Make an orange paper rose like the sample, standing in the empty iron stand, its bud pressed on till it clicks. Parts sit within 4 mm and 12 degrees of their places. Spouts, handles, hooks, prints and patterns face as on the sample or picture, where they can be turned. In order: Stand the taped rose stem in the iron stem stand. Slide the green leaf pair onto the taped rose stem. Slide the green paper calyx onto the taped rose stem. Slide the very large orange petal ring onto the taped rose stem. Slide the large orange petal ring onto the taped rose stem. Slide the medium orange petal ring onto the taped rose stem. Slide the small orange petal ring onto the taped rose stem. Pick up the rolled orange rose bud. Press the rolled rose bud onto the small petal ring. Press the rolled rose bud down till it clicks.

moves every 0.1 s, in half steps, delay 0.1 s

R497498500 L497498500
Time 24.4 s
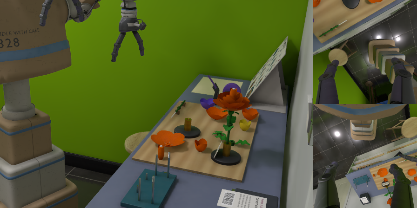C521 R425556573500600500569500573126t500426646i500574647e358493564 L476596621500600500431500427126t500575646i500426647e473509674

B502500501
B508500505
R496498499 B516501509
B523501514
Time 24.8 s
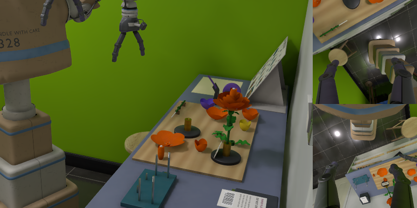C521 R427555572500600500568500573126t500426646i500574647e359493563 L477596621500600500432500427126t500575646i500426647e474509673

B530502518
B536502522
L497496500 B541502524
B545503527
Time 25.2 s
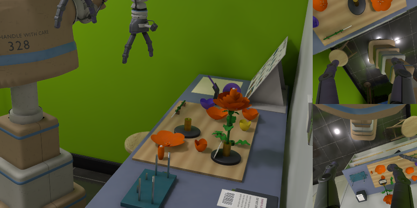C521 R439556567500600500564500577126t500426646i500574647e371493555 L487596618500600500436500423126t500575646i500426647e480509671

B547503528
B546503528
B547503528
B545503527
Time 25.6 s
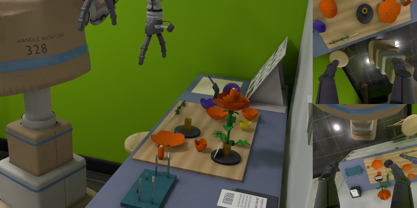C521 R458556561500600500558500582126t500426646i500574647e390493544 L501596615500600500442500418126t500575646i500426647e489509668

B540502524
B535502521
B529502518
B523501514
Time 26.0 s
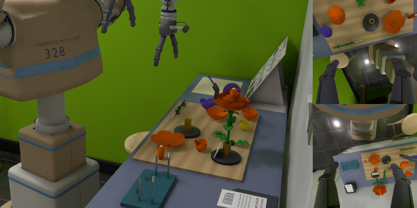C521 R474556557500600500552500585126t500426646i500574647e407493535 L513596614500600500448500415126t500575646i500426647e498509666

B515501509
hold
hold
hold
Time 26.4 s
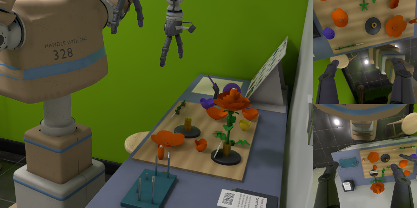C521 R479556556499600500550500587126t500426646i500574647e415493531 L518596614500600500450500413126t500575646i500426647e502509665

hold
hold
hold
R497506500e503510500 L497506500e491498495
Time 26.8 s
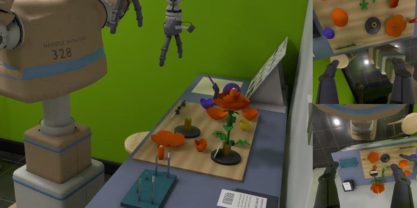C521 R479556556500600500550500587126t500426646i500574647e415493531 L517596614500600500450500413126t500575646i500426647e502509665

R494522500e504526498 L494520500e481500491
R494538500e507540498 L496536499e480512487
R497550497e507548498 L497550497e484522485
R497552497e511550497 L499552499e488528486
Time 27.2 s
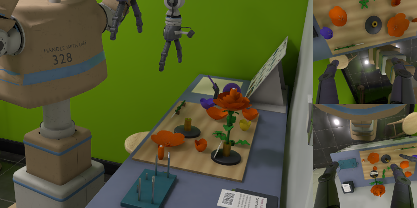C521 R479562556500600500550500587126t500426646i500574647e415497531 L517602614500600500450500413126t500575646i500426647e499510663

R496546499e517552499 L497544500e490532491
R494540500e517552505 L497538500e490532493
R494536500e513552509 L497534500e487530493
R496524499e511548515 L497522500e483524495
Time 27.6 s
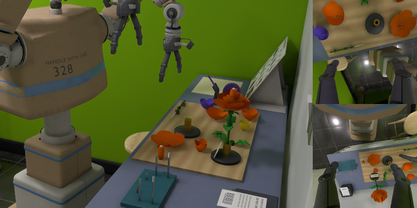C521 R479572556500600500550500587126t500426646i500574647e417508531 L517612614500600500450500413126t500575646i500426647e497516661

R496508499e509530514 Le487510496
L496498499
hold
hold
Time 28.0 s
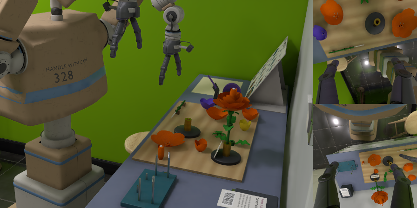C521 R479574556500600500550500587126t500426646i500574647e418513532 L517614614500600500450500413126t500575646i500426647e494518661

hold
R486496474 L503502511500492500500t500491500i500510500e512512511
R474496446 L511506524501484499500t500488500i500512500e521524522
R463504419 L512512525501474499500t500489500i500511500e527530524
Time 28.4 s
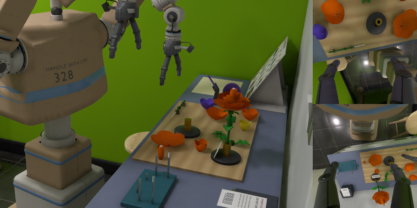C521 R477574553500600500550500587126t500426646i500574647e418513531 L518614616500600500453500412121t500569647i500432647e494519661

R455516404 L512518522504468498500t500492500i500511500e529532519
R450522397 L511522521504464498500t500493500i500511500e530532514
R450524395e469496412 L508522521504462498500i500511500e526532513
R450522395e479506407 L508520521503462497500t500494500i500511500e520526510
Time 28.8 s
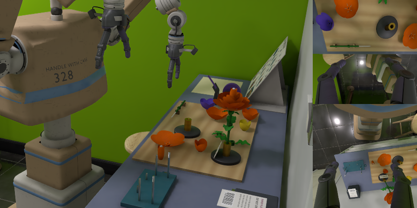C521 R469577533500600501550499587126t500426646i500574647e410508514 L521619621500600502474502403095t500558646i500446647e500526666

R452522396e482516407 L506518520504462496500t500494500i500511500e514518505
R452522393e474516416 L506516520504462496500t500493500i500511500
R450522392e464516426 L506518520503462497500t500492500i500511500
R452520396e465520432 L506516520503464497500t500492500i500512500
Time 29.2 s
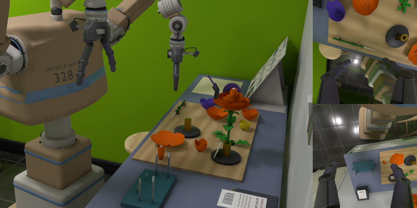C521 R460582511500600501550499587126t500426646i500574647e404511494 L523623625501600504502504400075t500550646i500458647e503530669

R452520396e463522439 L506516520503464497500t500492500i500512500
R452522393 L506516520504464496500t500492500i500505500
R453520394 L506516520504462496500t500492500i500506500
R455518399 L506514520503462494500t500488500
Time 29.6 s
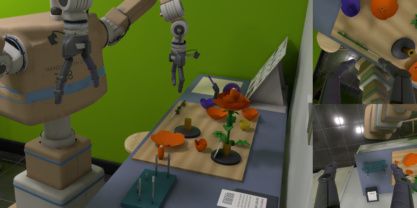C521 R450587489500600501550499587126t500426646i500574647e395515480 L525627629502600507528506404054t500540646i500469647e505532670

R456518403 L506514520501464496500t500495500i500502500
R459516411 L507516522501464496500t500494498i500511497
R466512428e481510488 L507516522503464494500t500495500i500501500
R475508444 L507516522503462494500t500492499i500509498
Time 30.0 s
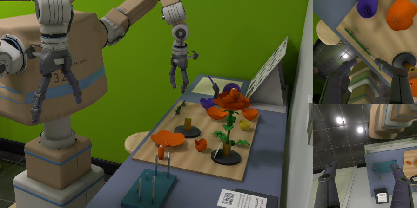C521 R442592470500600501550499587126t500426646i500574647e387520472 L527631633503600508553506415039t500531646i500476646e506535672

R481504458 L505516524503462494500t500498501i500496501
R489500476 L507516522503462494500
L505518521501464496500
L507520522501462496500e507506498
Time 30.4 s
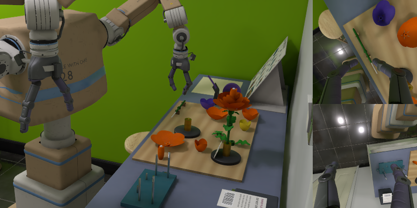C521 R439593462500600501550499586126t500426646i500574647e384521471 L528635638504599511574505433036t500527646i500475646e506537673

R499498501 L505522521503464494500e508506497
L505524518501464493500
L503528514501464493500
L502526510501472496500
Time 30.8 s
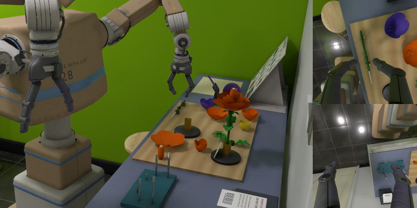C521 R439593462500600500550500586126t500426646i500574647e385521471 L530640642504599513589502455038t500528646i500473647e508540674

L500524506501482496500
L499518504500490497500
L497510503500494497500
hold
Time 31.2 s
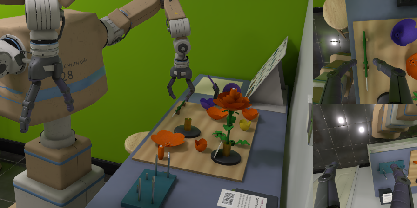C521 R439593462500600500550500586126t500426646i500574647e385521471 L530645643505599514594500466038t500528646i500473647e510543673

L497500500500498500500
hold
hold
hold
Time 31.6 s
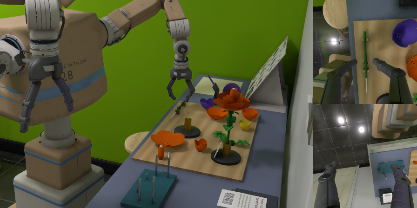C521 R439593463500600500550500586126t500426646i500574647e385521471 L530646643505599514595500468038t500528646i500473647e511543673

hold
hold
R496496502 L497494500
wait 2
R497498500
hold
L499500501t500494500i500505500
L500510500
